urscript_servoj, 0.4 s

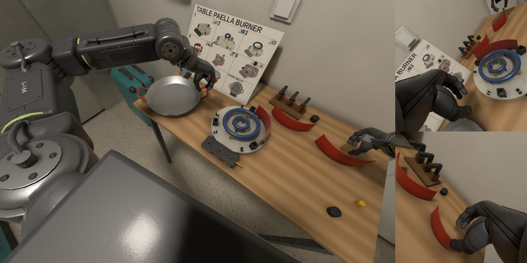R joints 106 63 -123 109 55 -49 67, 547 -293 99, 0 0 -100, 100 -6 0, 28, tips 12 19 105, 20 59 105, 6 60 105, -8 34 56, -18 33 50. L joints 81 69 -79 120 78 -59 19, 487 217 172, 0 0 -100, -83 56 0, 20, tips 12 -23 104, 20 -55 105, 5 -55 105, -8 -34 55, -18 -33 50. Torso joints 665. Base. Head 29 58. Camera 114 34 541, 47 26 -84, 49 -87 0
servoj([1.8475, 1.0964, -2.1394, 1.9080, 0.9550, -0.8560, 1.1642]) # right
rq_move(166) # right
set_thumb([0.012, 0.019, 0.105]) # right
set_index([0.020, 0.059, 0.105]) # right
set_middle([0.006, 0.060, 0.105]) # right
set_ring([-0.008, 0.034, 0.056]) # right
set_little([-0.018, 0.033, 0.050]) # right
servoj([1.4188, 1.2095, -1.3791, 2.0945, 1.3528, -1.0217, 0.3302]) # left
rq_move(193) # left
set_thumb([0.012, -0.023, 0.104]) # left
set_index([0.020, -0.055, 0.105]) # left
set_middle([0.005, -0.055, 0.105]) # left
set_ring([-0.008, -0.034, 0.055]) # left
set_little([-0.018, -0.033, 0.050]) # left
set_torso([0.665])
set_base([0.000, 0.000, 0.0000])
set_head([0.5080, 1.0037])

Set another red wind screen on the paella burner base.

servoj([1.8017, 1.0930, -2.1343, 1.8918, 0.8840, -0.9018, 1.3018]) # right
set_index([0.020, 0.060, 0.105]) # right
rq_move(191) # left
set_middle([0.005, -0.056, 0.106]) # left
set_ring([-0.009, -0.034, 0.055]) # left
set_little([-0.017, -0.033, 0.049]) # left
set_base([0.000, 0.000, -0.0001])
